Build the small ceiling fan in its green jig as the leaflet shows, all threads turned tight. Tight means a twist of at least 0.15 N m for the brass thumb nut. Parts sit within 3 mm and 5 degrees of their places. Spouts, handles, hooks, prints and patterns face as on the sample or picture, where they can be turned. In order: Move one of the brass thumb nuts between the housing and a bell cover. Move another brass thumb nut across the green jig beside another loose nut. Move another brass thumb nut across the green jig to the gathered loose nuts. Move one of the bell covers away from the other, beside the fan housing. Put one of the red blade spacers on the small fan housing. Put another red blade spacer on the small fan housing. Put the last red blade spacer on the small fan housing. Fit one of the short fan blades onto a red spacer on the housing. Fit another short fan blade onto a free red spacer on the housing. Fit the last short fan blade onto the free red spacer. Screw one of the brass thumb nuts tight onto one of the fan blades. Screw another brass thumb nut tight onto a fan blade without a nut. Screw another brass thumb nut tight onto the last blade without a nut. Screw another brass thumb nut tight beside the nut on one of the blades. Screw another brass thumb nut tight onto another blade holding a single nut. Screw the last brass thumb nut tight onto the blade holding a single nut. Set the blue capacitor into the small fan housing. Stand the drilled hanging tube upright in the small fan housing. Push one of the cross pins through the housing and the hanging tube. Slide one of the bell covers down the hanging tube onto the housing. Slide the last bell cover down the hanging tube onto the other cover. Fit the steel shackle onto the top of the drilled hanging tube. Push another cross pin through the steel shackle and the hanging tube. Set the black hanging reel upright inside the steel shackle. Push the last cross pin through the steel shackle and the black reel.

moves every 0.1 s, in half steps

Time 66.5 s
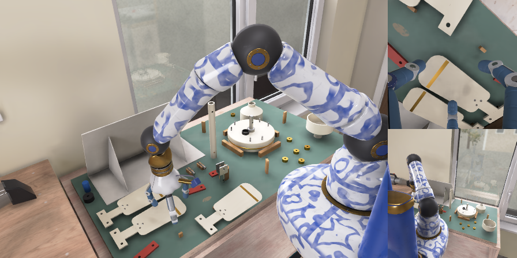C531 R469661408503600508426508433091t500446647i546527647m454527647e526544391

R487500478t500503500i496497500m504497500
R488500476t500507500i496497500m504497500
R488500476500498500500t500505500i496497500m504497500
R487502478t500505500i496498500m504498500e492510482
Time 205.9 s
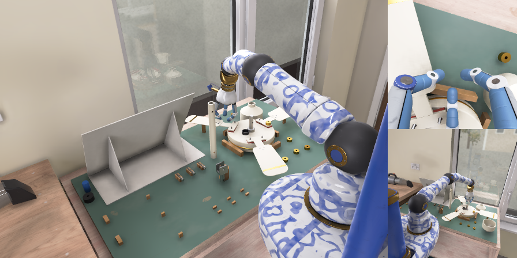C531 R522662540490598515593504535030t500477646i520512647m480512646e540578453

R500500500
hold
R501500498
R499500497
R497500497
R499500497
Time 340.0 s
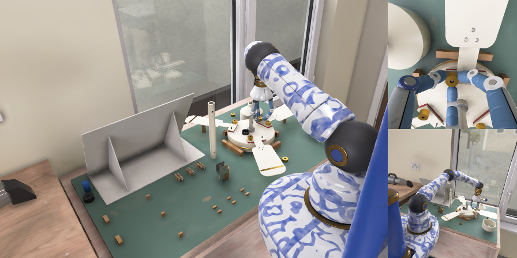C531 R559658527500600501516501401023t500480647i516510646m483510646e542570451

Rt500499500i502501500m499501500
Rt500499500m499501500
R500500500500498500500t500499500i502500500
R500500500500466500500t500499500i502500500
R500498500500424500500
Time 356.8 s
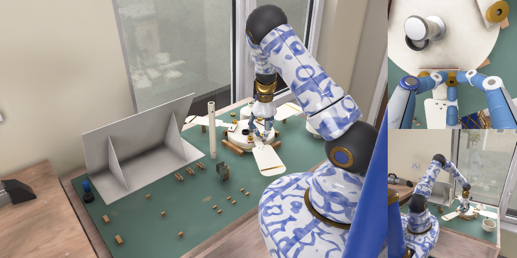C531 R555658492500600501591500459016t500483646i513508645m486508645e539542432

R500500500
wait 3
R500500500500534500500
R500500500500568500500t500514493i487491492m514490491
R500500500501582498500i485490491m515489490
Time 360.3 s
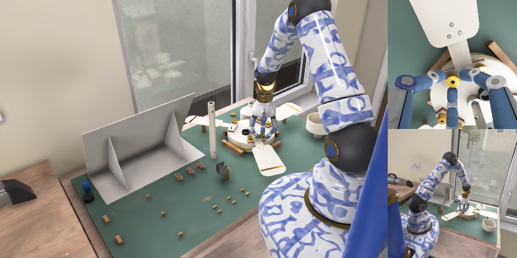C531 R555658493501600501426500567027t500479646i519511646m482511646e566536438

R500500500499388502500
R500500500499388502500
R500500500500388500500
R501500498500388500500
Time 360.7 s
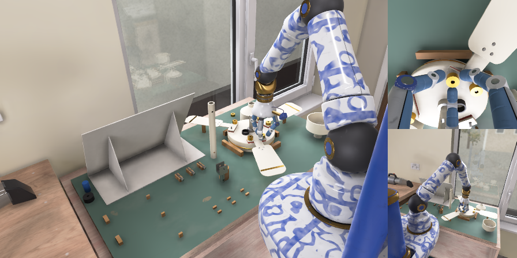C531 R555658493500600501402500481027t500479646i519511646m482511646e574537439

R501500498500388500500
R500498500500390500500
R500498500500388500500e528508505
R500500500500388500500t500501500i498499500m502499500
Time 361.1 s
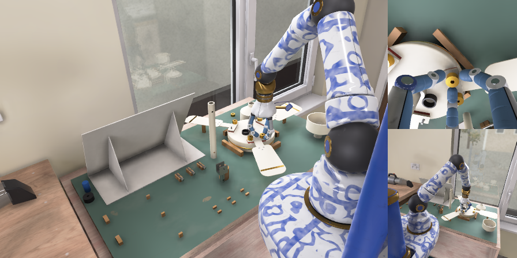C531 R555658493500600501448501414027t500479646i519511646m482511646e581538440

R500500500500388500500t500503500i496498500m503498500
R500500500500396500500
R500500500500436500500t500503500i496498500m504498500
R500500500499476502500t500503500i496498500m504498500
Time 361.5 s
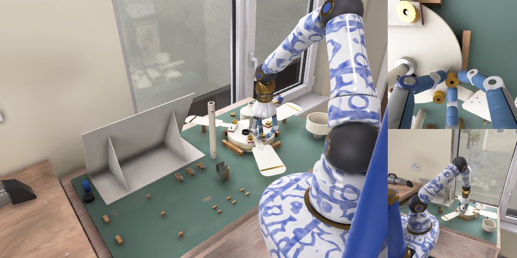C531 R555658493501600501514501401020t500482646i515509646m484509646e587540442

Rt500504500m500501500
Rt500499500i499499499m501500499
R500500500500510500500t500505498i492495496m509495496
R501500498500548500500t500510495i485491491m517491491
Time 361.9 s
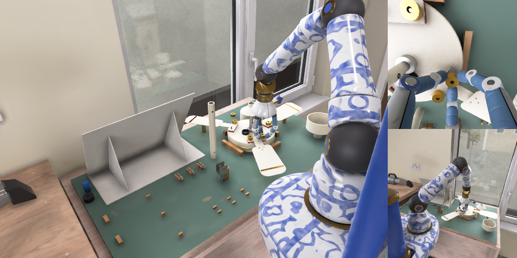C531 R555658493500600501514501401018t500482646i514508646m485509646e588541442

R501500498500588500500i486492492m515491492
R500500500501606498500t500511495i485493492
R500500500501612498500t500512494i484492491m516491491
R500498500500614500500t500514493i482491489m518490489
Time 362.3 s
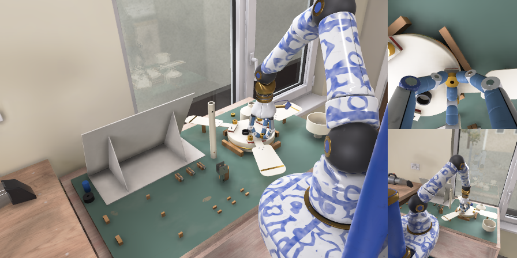C531 R555658492500600501454501411016t500483646i513507646m486507646e581538440

R500500500500612500500i481490488m519490488
R500500500500612500500
R501498498500612500500m519490489
R501498498500612500500
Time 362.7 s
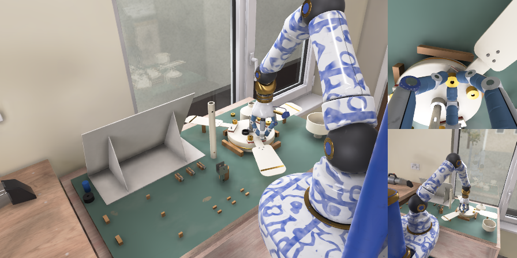C531 R555658493500600501401500484015t500484646i513508646m486507646e573537439

R500498500498612499500
R500498500498612499500
R500500500500614500500
R501498498500612500500
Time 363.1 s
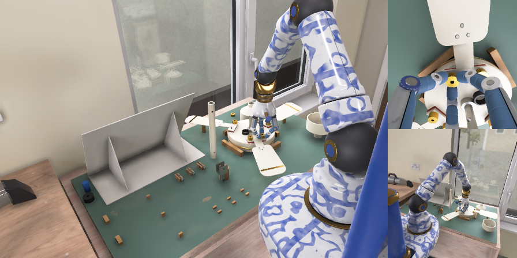C531 R555658493500600501415500553015t500484646i513507646m486507646e566536437

R501498498500612500500
R500500500501614498500
R500498500501612498500
R500498500500612500500
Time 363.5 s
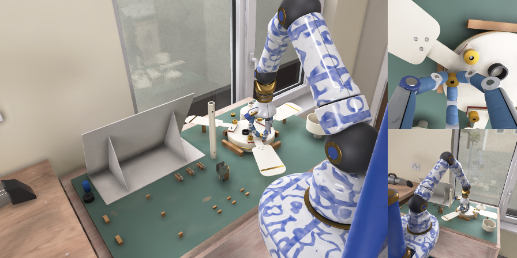C531 R555658493500600501492499600015t500484646i513507646m486507646e558537436

R500500500500612500500
R500498500500612500500
R500498500500612500500
R500500500500612500500
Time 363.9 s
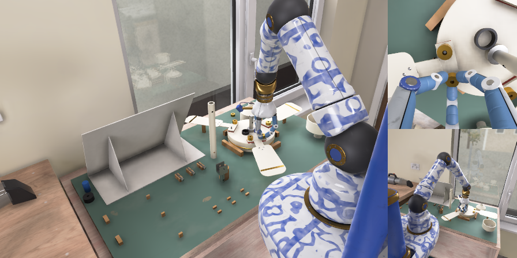C531 R555658493500600501568500573015t500484646i513507646m486507646e551538435

R500498500501612498500
R500498500501612498500
R500500500500612500500
R500498500500612500500
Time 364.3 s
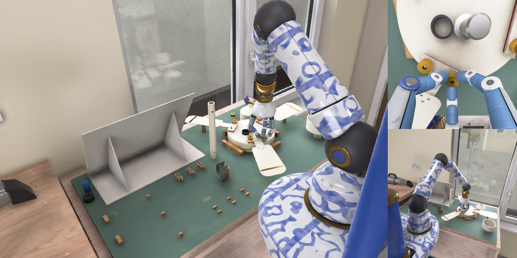C531 R555658492500600500600500500015t500484646i513507646m486507646e543541433

R500498500500614500500
R500500500501612498500
R500498500501612498500t500511495i485492492m514493492
R500498500500612500500t500504499i495497498m505497498
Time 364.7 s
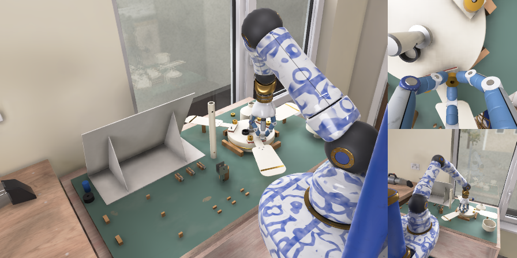C531 R555658492500600501568500426015t500484646i513508646m486507646e536544431

R500498500500606500500t500499500i501500500m499500500
R502500501500568500500t500499500i501501500m499500500
R500500500t500498499i501501499m499500499
R503500499501504498500t500498499i501501499m498501499
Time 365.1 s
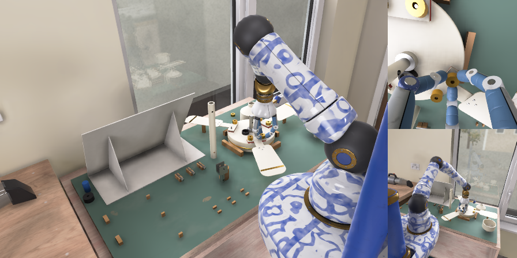C531 R555658492500600501523501403020t500482646i516508647m485509646e532547431

hold
R500500500t500499500i501501500
R500498500500492500500i502501500m498501500
R500500500499454502500t500499501i502502501m498501501e509492504
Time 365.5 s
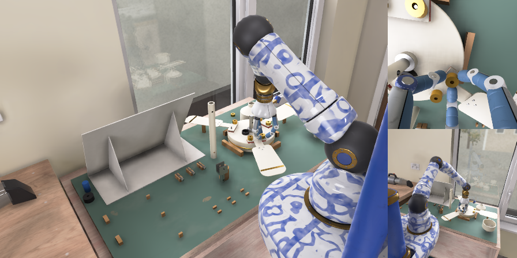C531 R555658492501600501523501403022t500480645i516509646m483509645e531547430

R500500500500412500500
R500500500500392500500t500499501m499501501
R500498500500386500500
R500498500500388500500
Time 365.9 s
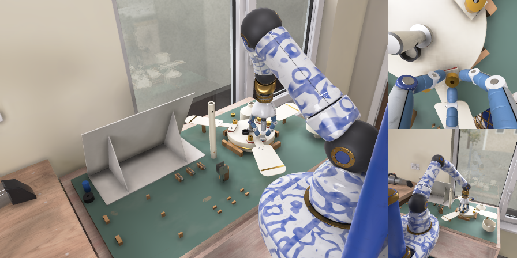C531 R555658492500600501582500443026t500479647i518511647m481510647e537543432

R500500500500388500500
R501500498500388500500
R500498500499388502500
R500498500500388500500
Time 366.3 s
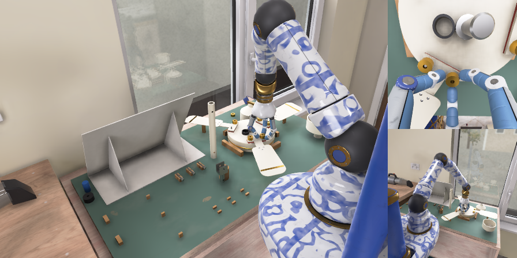C531 R555658492500600501597500523026t500479647i518511647m481511647e545540433

R500500500500388500500
R500500500498388499500
R500498500498388499500
R500500500499388502500
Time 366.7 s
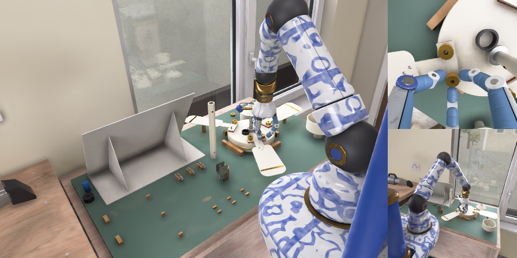C531 R555658492501600501549499587026t500479647i518511647m481511647e552537435

R500500500499388502500
R502498501500388500500
R500498500500388500500
R500500500500388500500
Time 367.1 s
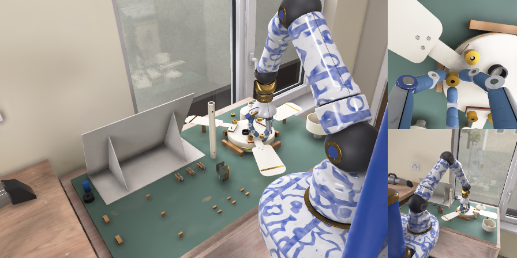C531 R555658492500600501469499595026t500479647i518511647m481511647e560536436

R500500500500388500500
R500500500500388500500
R500500500498390499500
R500500500498388499500
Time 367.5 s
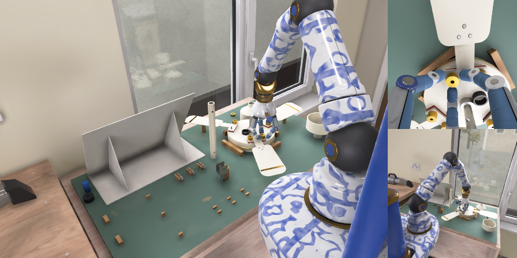C531 R555658493500600501409500541026t500479647i518511647m481511647e568536438

R500500500499388502500
R501500498499388502500
R501500498500388500500
R500500500500388500500
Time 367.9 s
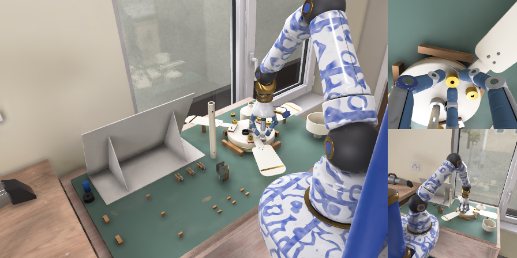C531 R555658492500600501408500461026t500479647i518511647m481511647e576537440

R500500500500388500500
R500500500500390500500
R501500498500388500500t500503500i497498500m502499500
R500500500499388502500t500505500i496497500m504498500
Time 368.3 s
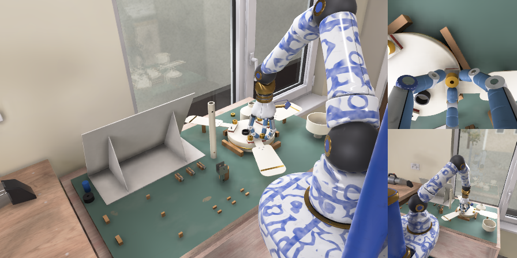C531 R555658492501600501467501406026t500479647i518510647m482510647e583539441

R500500500499396502500t500505500i495497500m504498500
R500500500500434500500t500505500i496498500m504498500
Rt500503498i496498498m504498498
Rt500509495i489493493m511494493
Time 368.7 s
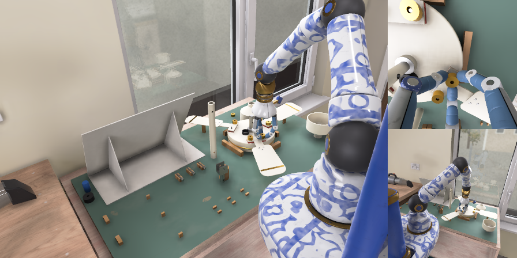C531 R555658493500600501516501401018t500483647i514509647m484509647e588541442

Rt500514492i483489489m518490489
R500498500500508500500t500515492i482489488m518490489
R498498499500546500500t500515492m518490489
R498498499500588500500i482491489
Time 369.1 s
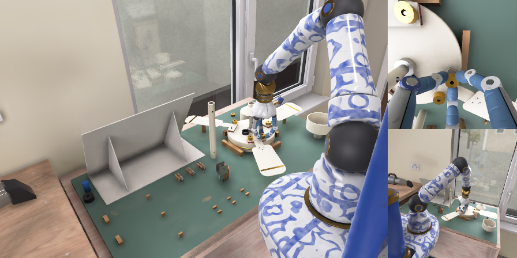C531 R555658493500600501503501400015t500484646i514506646m487509645e587540442

R498496499500608500500i481492489m517488489
R500498500500612500500
R500498500500612500500
R500496500501612498500
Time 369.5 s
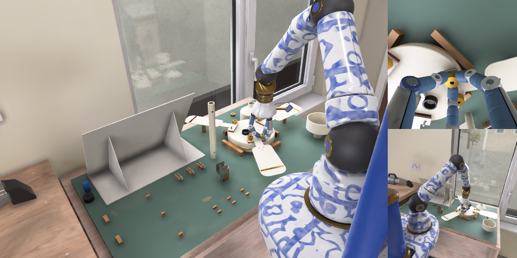C531 R555658492500600501429500429015t500484646i514506646m487509645e580538440

R498498499501612498500
R498498499500614500500
R500496500500612500500
R500496500500612500500i481493489m516488490
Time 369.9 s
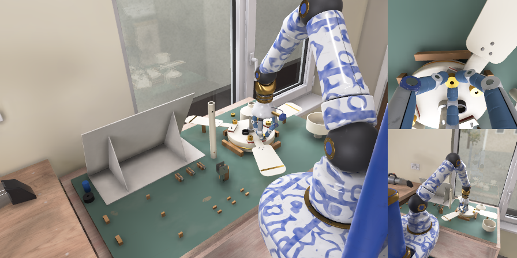C531 R555658492500600501400500504015t500484646i514506646m487508645e572536439

R500498500500612500500
R500498500500612500500
R500498500501610498500
R500498500501614498500
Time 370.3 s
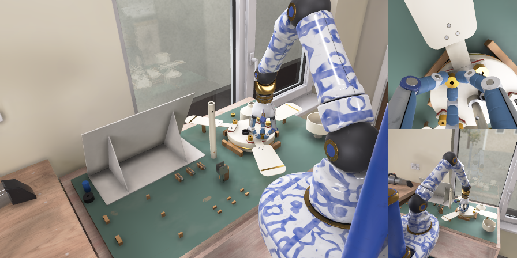C531 R555658492500600501435499576015t500484646i513507646m486508646e564536437

R500498500500612500500i481493489m517487489
R502498501500612500500
R502498501500612500500e459506490
R502498501500612500500
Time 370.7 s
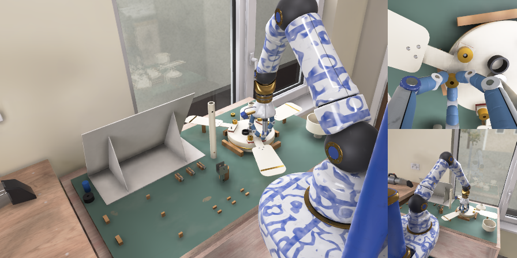C531 R554658493500600501513499599015t500484646i513507646m486508646e556537436

R501496498500610500500
R501498498500612500500
R501498498500614500500
R501496498500612500500
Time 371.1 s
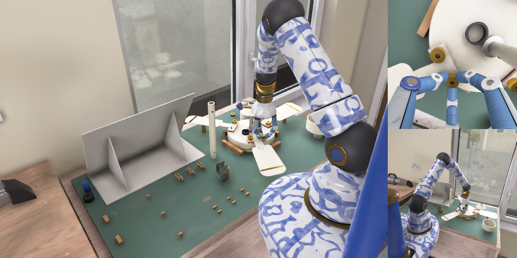C531 R555658493500600501582500557015t500484646i513507646m486508646e549539434

R501498498500612500500
R501498498501612498500
R501496498501610498500
R501498498500612500500
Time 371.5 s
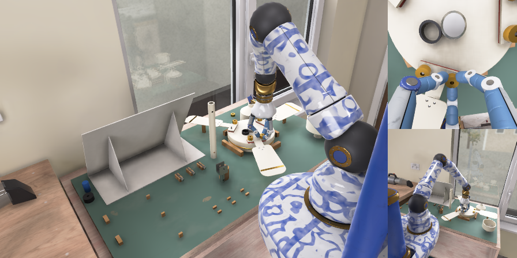C531 R555658493500600501598500479015t500484646i513507646m486508646e541542433

R501498498500614500500
R501498498500612500500t500511495i485494492m513490492
R499496497500610500500t500504499i495498498m505497498
R499496497500602500500t500499500i501500500m499500500
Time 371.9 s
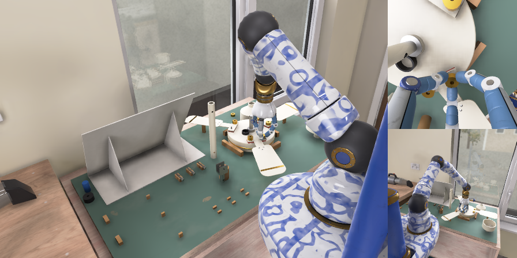C531 R555658493500600501559501419015t500484646i513507646m486508646e533546431

R498498499500566500500i501501500m499501500
Rt500498499i501501499m498500499
Rt500498499i500502499m498501500
hold
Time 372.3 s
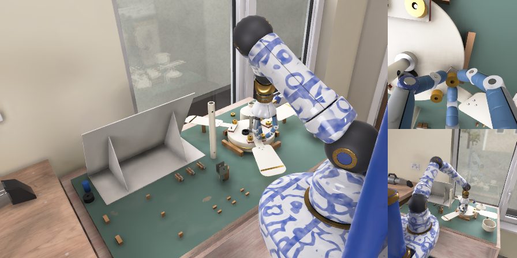C531 R555658492500600501523501403021t500482646i516508646m484509646e531548431

R500500500500492500500
R500500500500454500500
R503498499500412500500
R503498499500392500500
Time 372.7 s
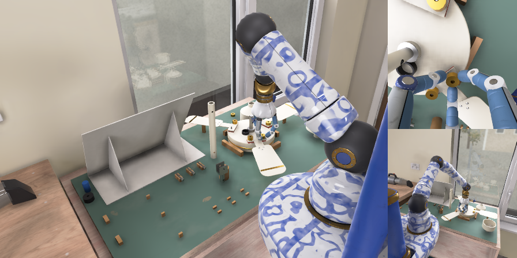C531 R555658492500600501544501410022t500480645i516509646m483510646e534545431

R500500500500388500500i501501500m499500500
R500500500500390500500t500499501m499501500
R500498500500388500500i502501501m498501500
R500498500500388500500t500499501
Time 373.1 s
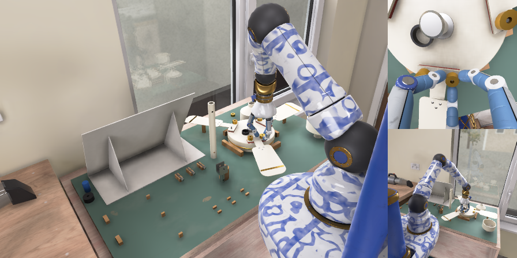C531 R555658492500600501598500481024t500480646i517510646m482510646e542541433

R500500500500386500500
R500500500500388500500t500499500
R500498500500390500500
R500498500499388502500
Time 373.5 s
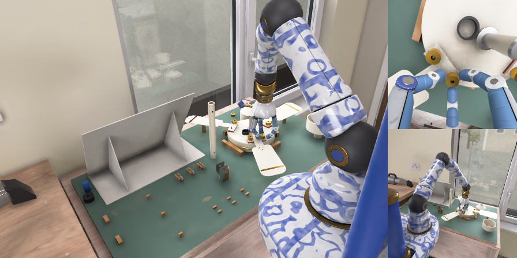C531 R555658492500600501580499560026t500479646i518510647m481511646e549538434

R500500500497388501500
R500500500500390500500
R500500500500388500500
R501498498500388500500
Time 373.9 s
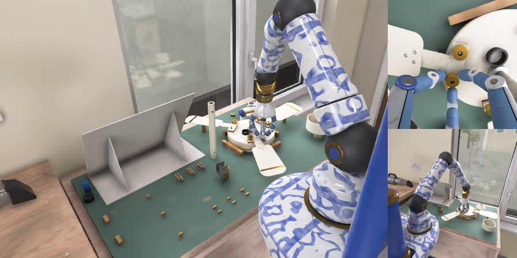C531 R555658492500600501520499598027t500479646i518510647m481511646e557537436

R500500500500388500500
R500500500500386500500
R500500500500390500500
R500500500498388499500
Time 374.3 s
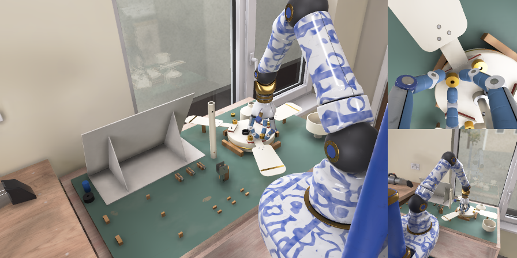C531 R555658492500600501433499574027t500479646i518510647m481511646e565536437

R500500500498390499500e528502506
R500500500499388502500
R500500500499388502500
R502498501500390500500
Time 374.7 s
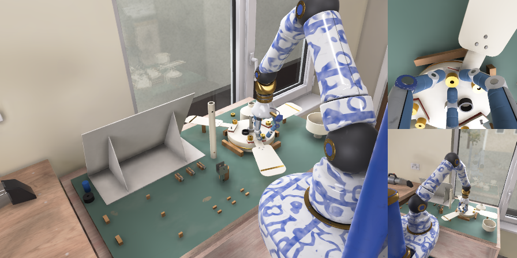C531 R555658492500600501401500511027t500479646i518510647m481511646e572537439

R500500500500388500500
R501500498500388500500
R500500500500390500500
R500500500500388500500
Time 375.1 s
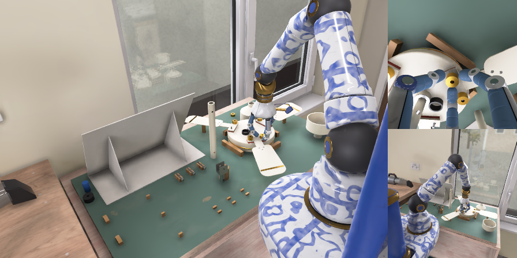C531 R555658492500600501425501434027t500479646i518510647m481511646e579538440

R500500500500390500500t500502500i497499500m501499500
R501500498500386500500t500504500i496498500m503498500
R500498500499394502500t500504500i495498500
R500500500499434502500t500504500i496497500m504498500
